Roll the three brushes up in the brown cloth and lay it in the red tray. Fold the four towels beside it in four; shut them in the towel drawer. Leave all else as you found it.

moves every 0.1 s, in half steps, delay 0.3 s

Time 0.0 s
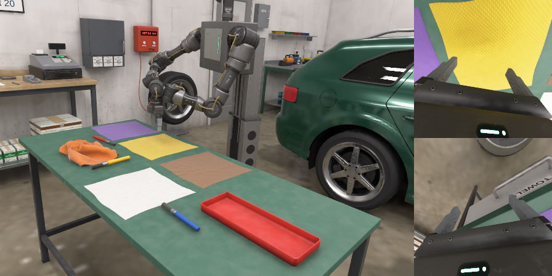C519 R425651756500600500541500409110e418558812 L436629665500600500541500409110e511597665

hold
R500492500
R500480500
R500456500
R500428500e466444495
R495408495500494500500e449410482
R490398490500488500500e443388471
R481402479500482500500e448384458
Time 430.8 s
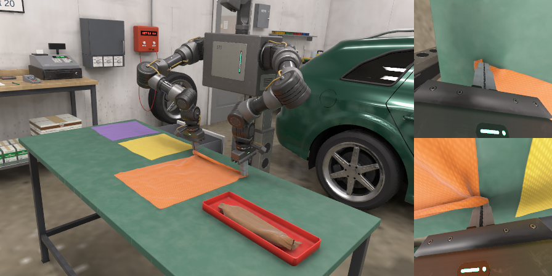C519 R493647626517597517431500572004e430555636 L546647568511598518429521433001e570545516

R512498520 L531500530507500494500e517522504
R512496520500502500500 L531500530507500492500e515524505
R509494514500506500500 L524500524507500492500e509516502
R504488509502518502503 L513494512505500495503
R499484504505530503500 L503488505502500498504
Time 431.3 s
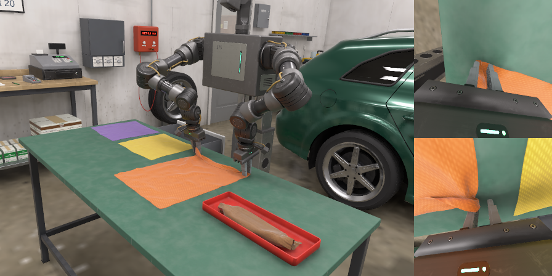C519 R494647629517597517431500572021e430556636 L551647572514597521429524433018e573549516

R498478500505538505500 L498478500
R498476500505540505500e490482502 L498474500
R498474500505540505500 L500474498
R498476500505542505500 L500476498500500500503
R498480498506542507500 L497480497498500502500
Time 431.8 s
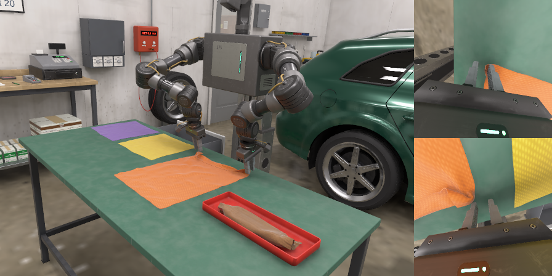C519 R495644631518597516445497583024e429555637 L553645574516596522430527434022e573548516

R497482497506540507503 L495480497
R497482497505540505500 L495482495498500502500
R498482498505540505500 L495482495498500502500
R498484498505542505500 L495482495497500503500
R497484497505542505500 L493482495497500503503
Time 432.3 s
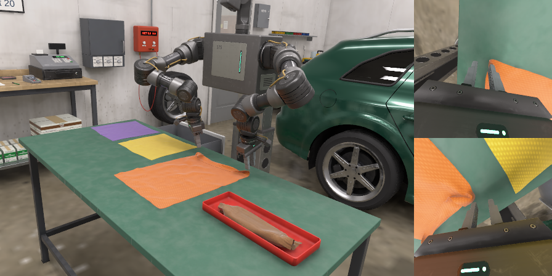C519 R494639630518597514476491597024e427552637 L552640574515596522430526434025e573544515

R497484497505540505500 L492484493497500503500
R497484495505540505500e497480495 L492484493
R497486495505540505500e499466488 L492484491498500502500
R495486495505540505500e501462487 L492484491498500502500
R495486495506542507500 L490486492497500503500
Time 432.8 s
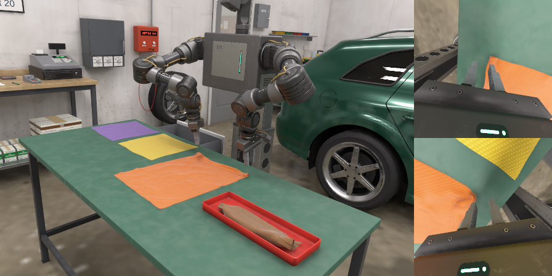C519 R494634630519598511514486598027e425549638 L551635572513597519429523433028e573540514

R495488495505542505500 L490486492497500503500
R495488495505540505500 L488486490
R495490495505540505503 L490486490498500502500
R496490493505538505500 L490488490498500502500
R496492493505534505500 L492490490497500503500
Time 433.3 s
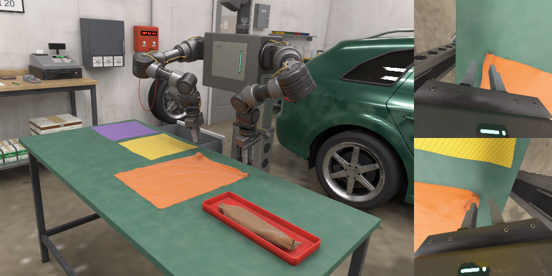C519 R493631628518598509547483586027e425543637 L548631570511598517429520433028e573537514

R497494495503526503500 L492492491
R498498498502518502500 L493496495
L496498499
hold
hold
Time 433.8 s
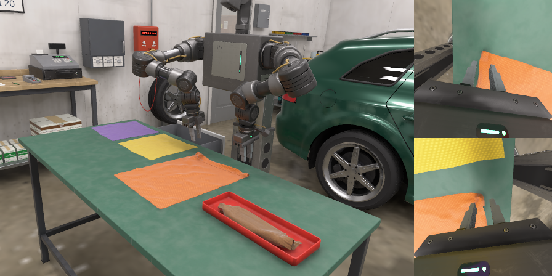C519 R492629627516598508570483569030e425542636 L546629568509598516428518432028e573535514

hold
R492498493498500502500 L495498495498500502503
R485496487497500505500 L487498486
R470494474495500505500 L472496473495500505500
R455496463493500508504 L459496462493500508503e494482499
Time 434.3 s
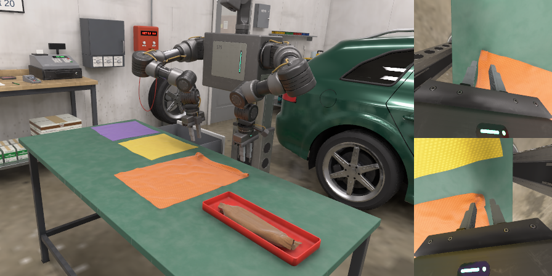C519 R492629627517598508571482568030e425542637 L546629568509598516428518432028e573535514

R437496446490500510500 L442494447488500513500
R425496436486500513506e488470509 L429494436486500513500
R422496431486500513500e484470512 L422496431487500515500
R419500429487500515500e488474509 L421500429487500515503
R419506429487500515500 L421508429485500516500
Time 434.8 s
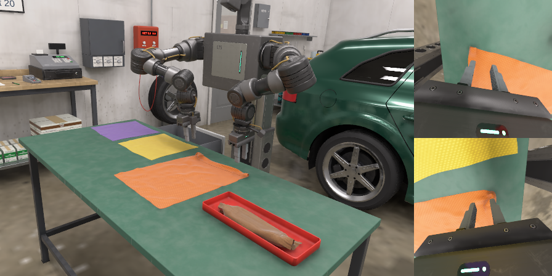C519 R483628620511599504572489568034e423539638 L538628561504599511428511432034e572532513

R422510431485500516500 L424512431485500514500
R432514439486500513500 L434516441488500513500
R444516451488500511500 L447514452490500510500
R462512467493500508500 L464512467491500508500
R477508478495500505500 L477508480
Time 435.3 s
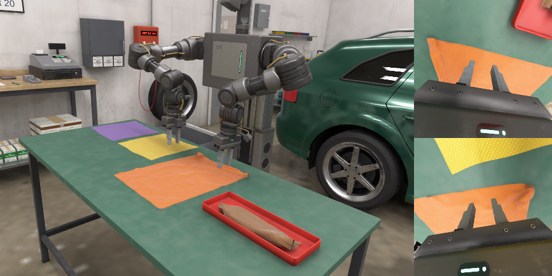C519 R462629601498600491572507569036e420534640 L517629542491600499427493432037e568531514

R490504490
L498500498
hold
hold
hold
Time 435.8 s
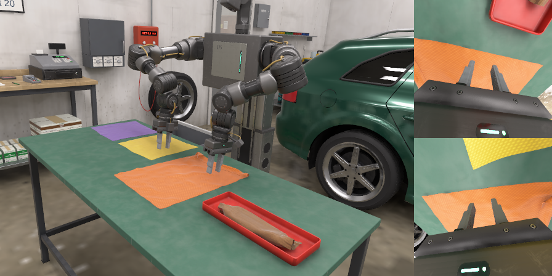C519 R455631595494599487572514568036e420535641 L511631536487599495428487432037e567533514

R502504502 L500504500
R505510503502500498503 L498510502502500500500
R510520506505502495500 L499522504503502497500
R514530507507504492500 L499530504507502492503e480512504
R516540509509504492500 L499540504508504490500e475514505
R514544509508504490500 L499544504508504490500
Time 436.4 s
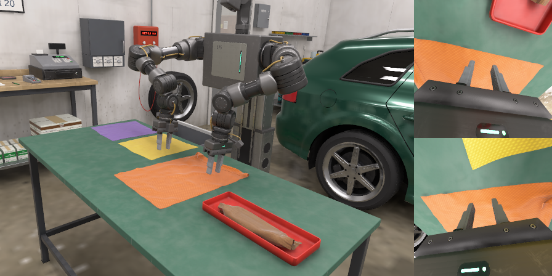C519 R456633595495599488572512568039e420537641 L510633536487599496428488432037e566534515

R512546508508504490500 L501546504508504490500
R508544507508504490500e510528498 L503544503509502492500
R505542503 L503542503507502494500
R502538502 L500538502
R502530502 L500530502
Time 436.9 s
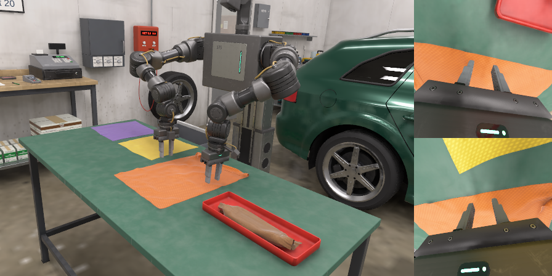C519 R459644597502600495575502566039e422545640 L510644537495600503425498434040e560539516

R500518500 L500518500
R498510502 L500508500
R498504502500500500494 L502504500500500500493
R500504502
R500504502500500500490 L502504502500500500490
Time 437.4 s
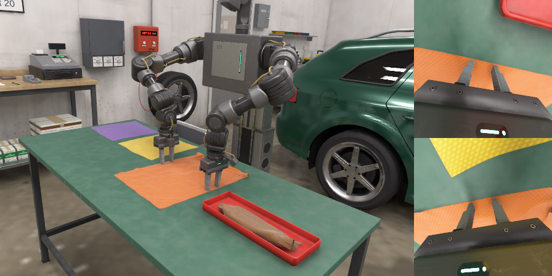C519 R459650597503600496575500566039e423549640 L511650537496600504425500434040e559543517

R500504502
R500504502500500500495 L502504502500500500494
L503504503
R501504504500500500496 L502504502500500500496
R503504503 L505504503
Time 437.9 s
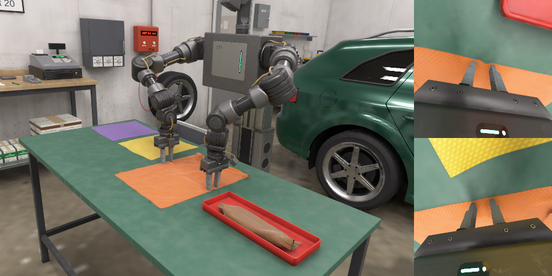C519 R459650597503600496575500566025e423549640 L511650538496600504425500434024e559543517

R503504503502500500495 L504504501500500500495
R503504503 L505504503
R503504503500500500495 L502504502500500500496
L502504502
R501504504500500500494 L502504502500500498494
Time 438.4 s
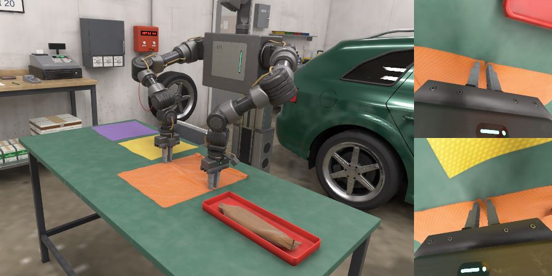C519 R460650598503600496575500566016e423549640 L511650538496600504425500434016e560544517

R503504503502500500494 L505504503500500498494
R503504503 L505504503500500500495
hold
R501504504500500500500
hold
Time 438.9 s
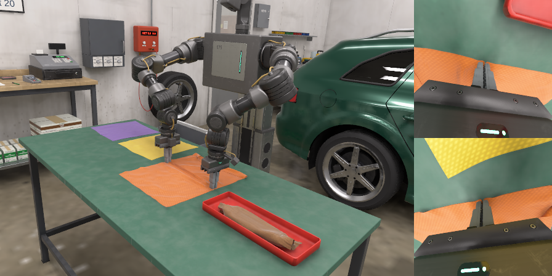C519 R460650598503600496575500566002e424549640 L512650539496600503424499434001e560544517

hold
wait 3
R500500502 L502500502
R500494502 L502494502
R498482502 L502482500
R498468500 L500468498
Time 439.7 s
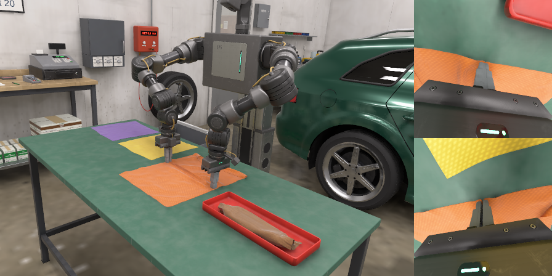C519 R461650599503600496575500566002e423549640 L512650539496600503425499434000e560544517

R500460500 L500460500
R500458502 L502458502
R500460502 L502460500
R500464500 L500464500
R500470498 L498472498
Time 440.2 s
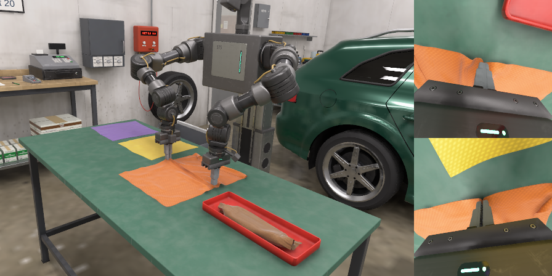C519 R460645599503600496575500566002e422546641 L512645539496600504424499434000e561540516

R500482500 L500482500
R500492502 L500490500
L500496500
hold
hold
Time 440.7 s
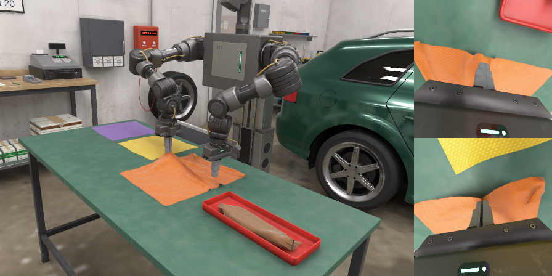C519 R461637599503600496575500566002e421540641 L512637539496600504424499434000e563535515

L500504502500500500510
L498508502500500500516
L497514505
L495522507500500500528e488506503
Re500492498 L497530507e485514505
L497532505500500500507
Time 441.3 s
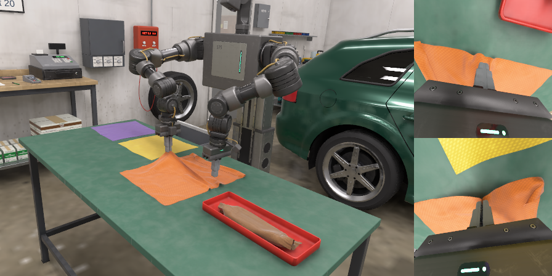C519 R461636599503600496575500566002e421540641 L512637539496600504424500434003e562536515

L498534502
L498534502
R500500500 L500532502
L500528500
L500520500
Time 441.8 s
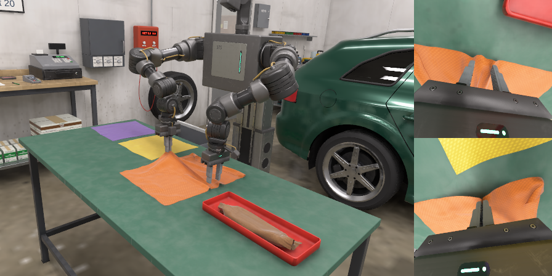C519 R460636599503600496575500566002e421539640 L511644540496600504425500434037e560540517

L500514500
hold
L500504502500500500497
L500504502500500500496
L502504502500500500508
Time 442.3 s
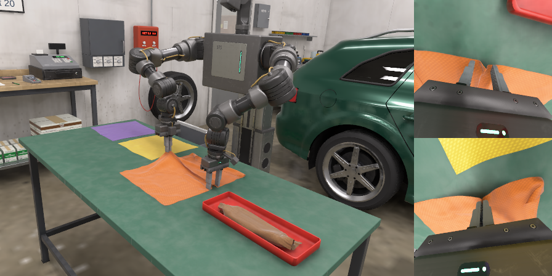C519 R460636599503600496575500566002e421539640 L511650540496600504424500434037e559544518

L502504502500500500497
L502504502
hold
L502504502502498500497
hold
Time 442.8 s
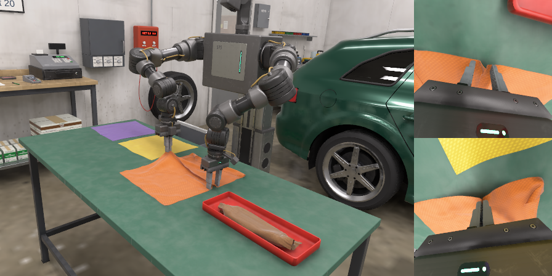C519 R460636599503600496575500566002e421539640 L511650540497600503424500435032e559544518

L502504500500500500497
L502504502
hold
hold
L502504502500500500497
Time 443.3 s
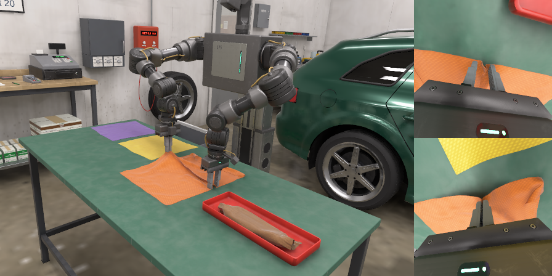C519 R460636599503600496575500566002e421539640 L512650541497600504425500434026e559544518

hold
L502504502500500500497
hold
hold
L502504500502500500497
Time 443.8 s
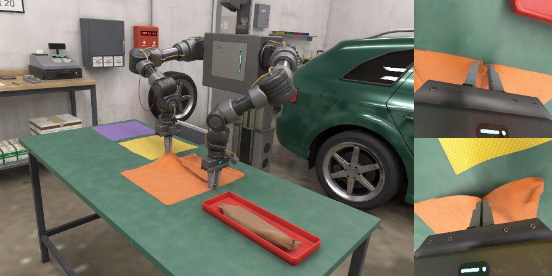C519 R460636599503600496575500566002e421539640 L512650541497600503425500434022e559544518

L502504502
hold
hold
L502504502500500500497
L504504501500500500508
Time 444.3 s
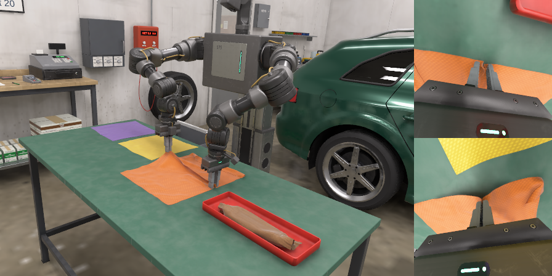C519 R460636599503600496575500566002e421539640 L512650541497600504424500434017e559544518

L504504501500498500497
L505504503
L505504503500500500500
L505504503500500500497
hold
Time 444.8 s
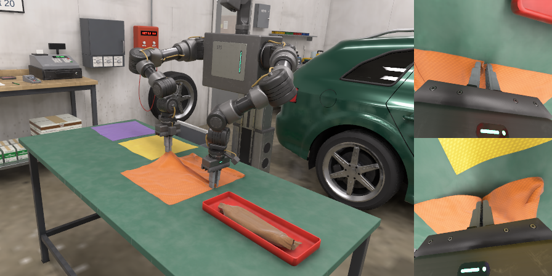C519 R460636599503600496575500566002e421539640 L512650541497600504425500434012e560544517

L502504500500500500497
hold
hold
hold
R500498500500500500497 L502498500
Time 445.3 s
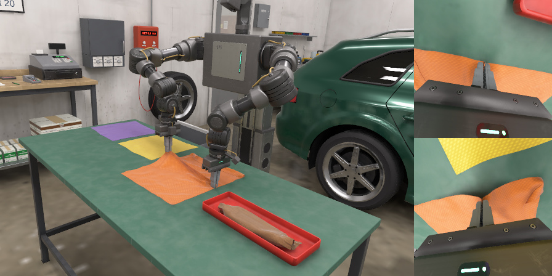C519 R460636599503600496575500566002e421539640 L513650542496600503425499434003e560544517

R500494500 L502490500
R500486500 L502474500
R500480502500500500506 L500460500
R500474502 L500448500
R500470502 L502444500
R500468502 L502444500e507456492
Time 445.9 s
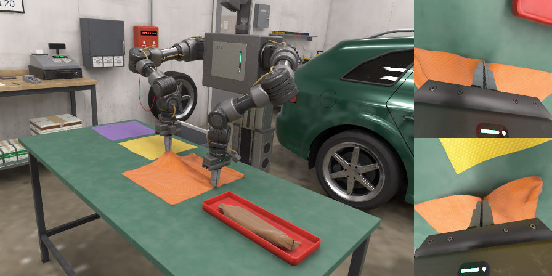C519 R461634599503600496575500566002e420538641 L513645541496600504425500434003e561542517

R500466502 L502444500
R500462502502500498500 L502444502502500498500
R501460504503500497500 L502444502503500497500
R505458505505500495500 L503444503505500495500
R505454505505498495500 L505442505505498493500
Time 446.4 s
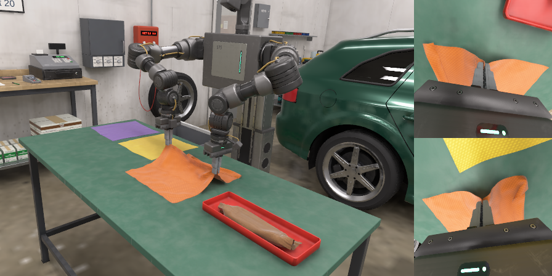C519 R461627599503600496575500566002e419534641 L513633541496600504425500434003e562534515

R506450507507498492500 L510444506507498492500
R508446507507498492500 L510444508507498492500
R508444509507498492500e504432499 L510444510507498492500
R508442509507498494500 L511444512507500492500
R508442510507498494500 L513444512507500492500e504456501
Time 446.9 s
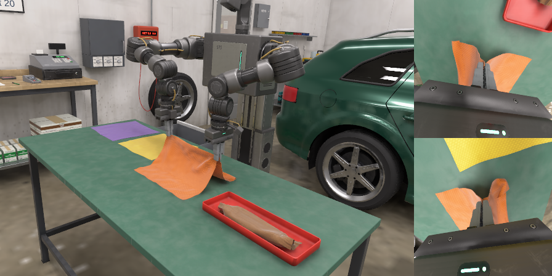C519 R462615601509600501574493567002e418525642 L515618542501600508426506433003e564523514

R510444510507500492500 L513444512507498492500e503448503
R510446510507500492500 L511444512507498492500e501442506
R509448512507498492500 L511446514507498492500e503450505
R513448514507498492500 L514446515509500492500e507460505
R516448515509498492500e502456510 L518448517509500492500e509466504
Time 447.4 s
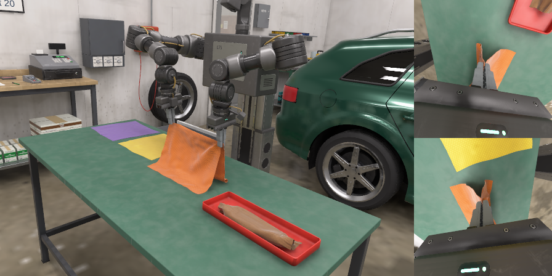C519 R464602602513599505573487567002e418514643 L517606545506599513427513433003e565515515

R518448517509500492500e506446511 L520448516507498492500e508456509
R518446519509498492500e506448511 L520448518507498492500e506446511
R519450521507498492500e503462512 L518450519507498492500e508454510
R516456517507498492500 L516454519507500492500e508466509
R513468512 L514468515505500495500
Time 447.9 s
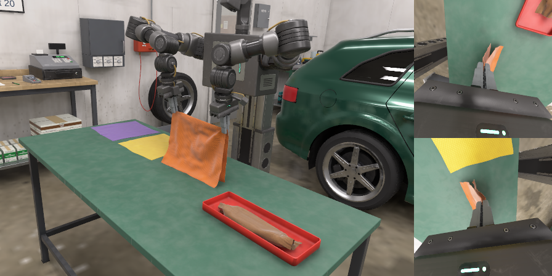C519 R468588606520597512571477567002e419501646 L522592549512597519429522433003e567501517

R508478509503500497500 L510480508503500497500
L505490503
L502496502502500498500
R500500500
hold
